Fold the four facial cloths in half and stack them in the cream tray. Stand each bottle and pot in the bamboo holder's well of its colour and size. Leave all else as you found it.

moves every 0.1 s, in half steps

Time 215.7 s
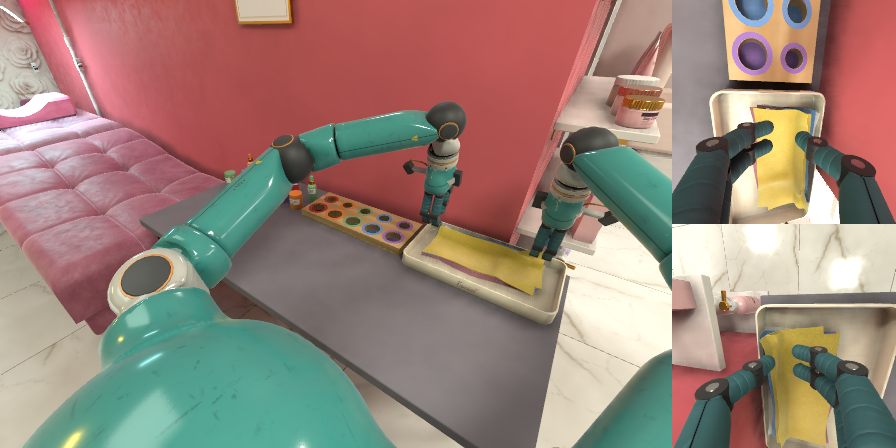C533 R604601377514597519444524421018t500482645i512517647m488517646e594563293 L553596401515597519559476577023t500521646i512481647m488480647e472556392

R499474478497506501500
R498476479497504501500
R497480481497502501500
R498486486497502501500
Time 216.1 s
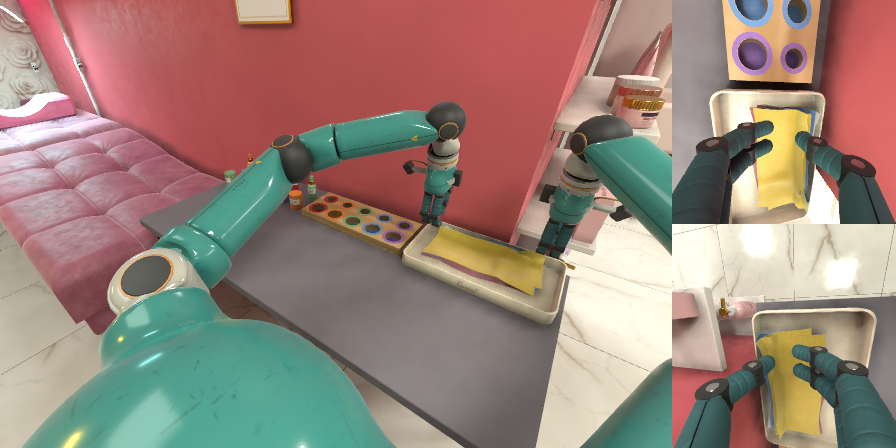C533 R603595372514598517441522422018t500482645i512517647m488517646e595561291 L553596401515597519559476577023t500521646i512481647m488480647e472556392

R500490491
R500494496500502500500
hold
hold
hold
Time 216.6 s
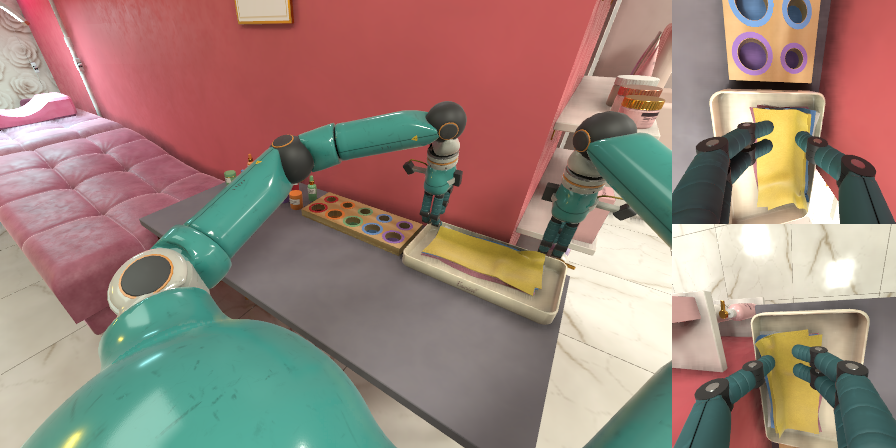C533 R603594371514598517440522423018t500482645i512517647m488517646e595560290 L553596401515597519559476577023t500521646i512481647m488480647e472556392

R500506504
R500512509
R499518513502500501500
R500524515503500499500
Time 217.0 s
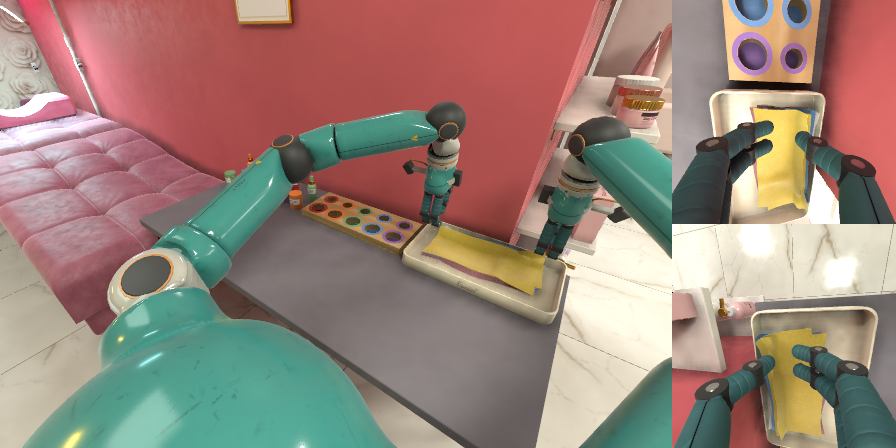C533 R603597373513597518440522423018t500482645i512517647m488517646e595561291 L553596401515597519559476577023t500521646i512481647m488480647e472556392

R498528519503500497500
R497530521
R498532519503500499500
R499534517503500499500
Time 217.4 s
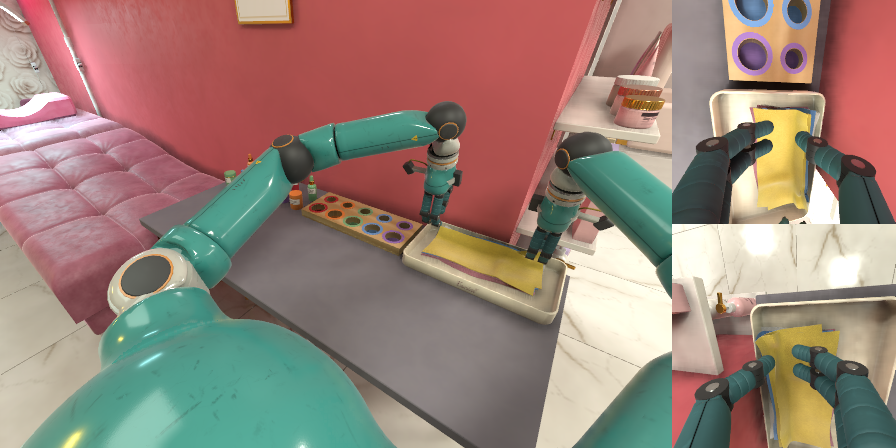C533 R603604378515597519441524423018t500482645i512517647m488517646e594564293 L553596401515597519559476577023t500521646i512481647m488480647e472556392

R501536513503500497500
R500536511503500497500e503510497
R499534506 Le498498499
R500530504503500499500
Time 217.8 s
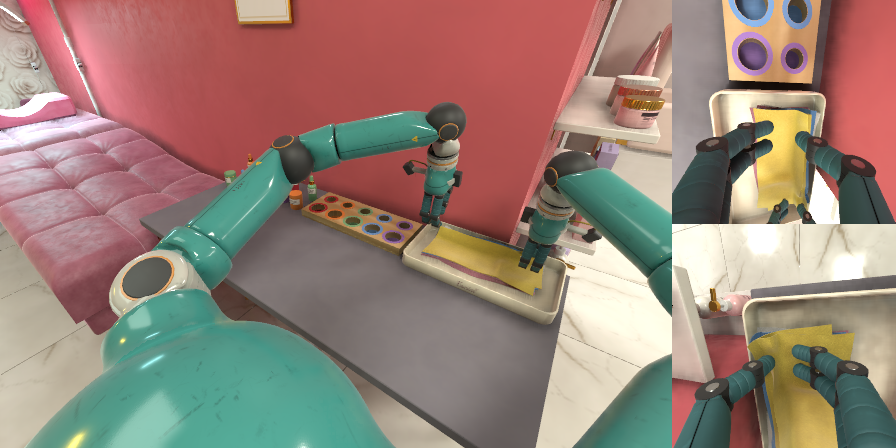C533 R603611380516596521441527424018t500482645i512517647m488517646e595567294 L553596401515597519559476577023t500521646i512481647m488480647e472556392

R499524502
R500520500
R500510500501500498500
R499506502
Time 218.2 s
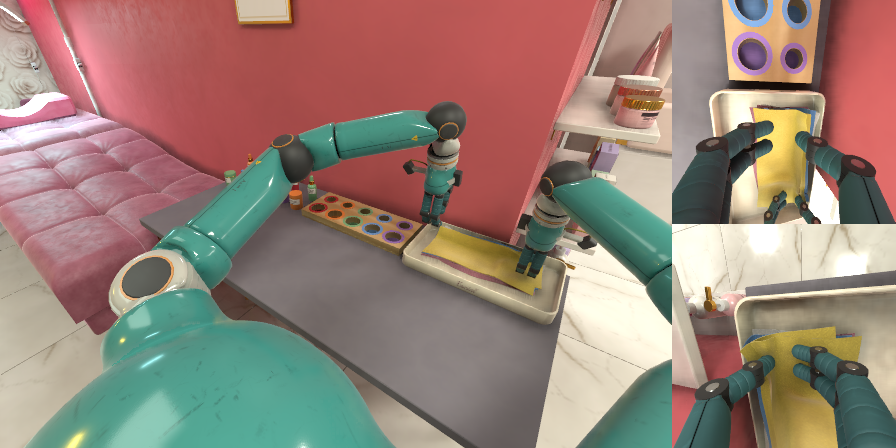C533 R602615380517596522441528424018t500482645i512517647m488517646e595569293 L553596401515597519559476577023t500521646i512481647m488480647e472556392

R500506500
hold
R499502497
Ri500501500
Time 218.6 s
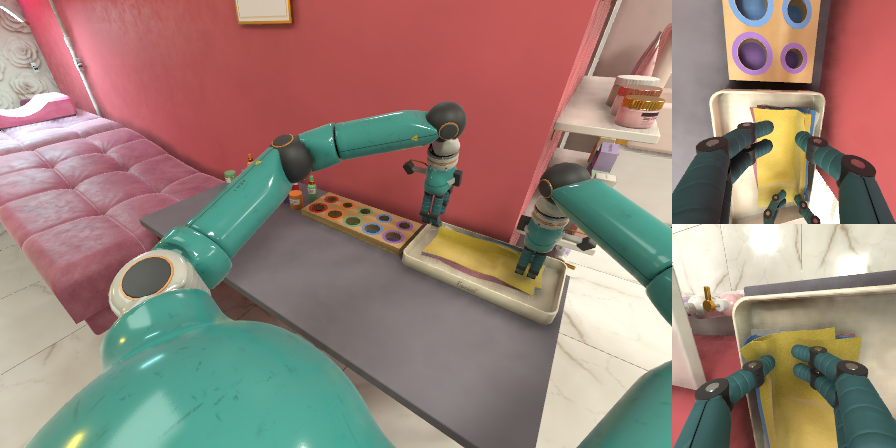C533 R602615380517596522441528424018t500482645i512516646m488517646e595569293 L553596401515597519559476577023t500521646i512481647m488480647e472556392

R497502497500502500500
R496500494
R495500491
R494500493500502500500i500502501
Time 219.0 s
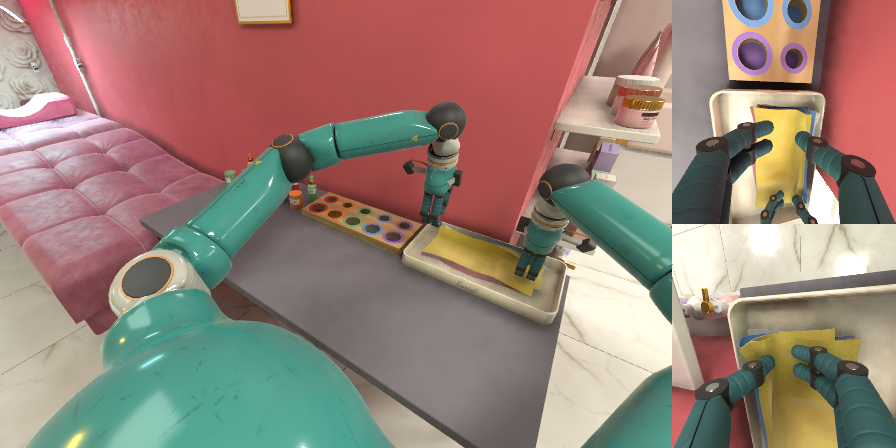C533 R601615378518596522441528425018t500482645i512516646m488517646e596569292 L553596401515597519559476577023t500521646i512481647m488480647e472556392

R494502493
R496500494i500502501
R498500495499502502500
R497500497
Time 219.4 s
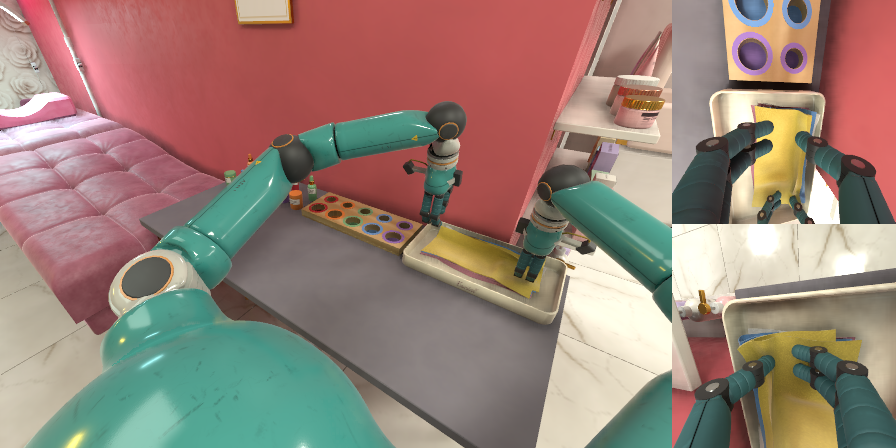C533 R601615377518596522440528425018t500482645i512516647m488517646e596569291 L553596401515597519559476577023t500521646i512481647m488480647e472556392

hold
Ri500502500
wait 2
Ri500502501
R499500497i500502501
R498500495
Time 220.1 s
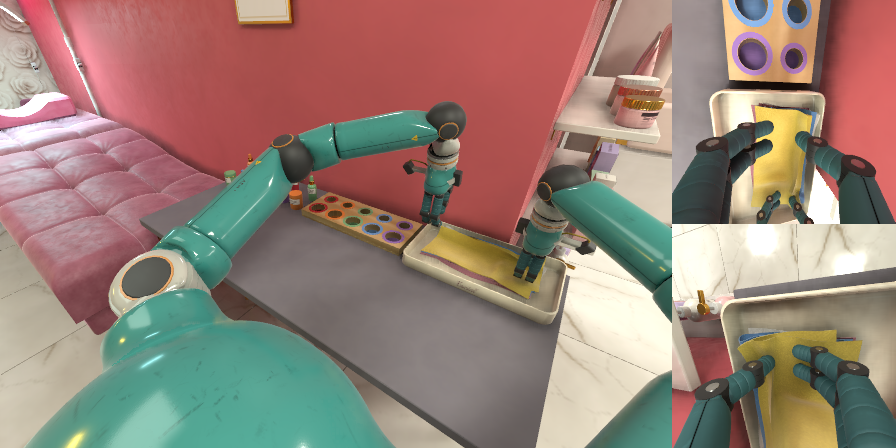C533 R600615377517596521439528426018t500482645i512517647m488517646e597569291 L553596401515597519559476577023t500521646i512481647m488480647e472556392

R496500494
R494500493
R494502493
R497502497501502498500
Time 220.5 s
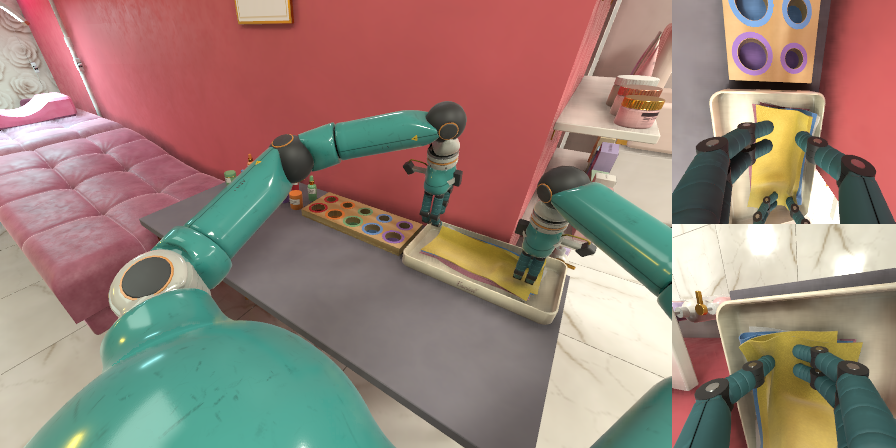C533 R599615375517596521439528426018t500482645i512517647m488517646e597569289 L553596401515597519559476577023t500521646i512481647m488480647e472556392

R499500497
R499494497500500500500
R498488499
R500482500
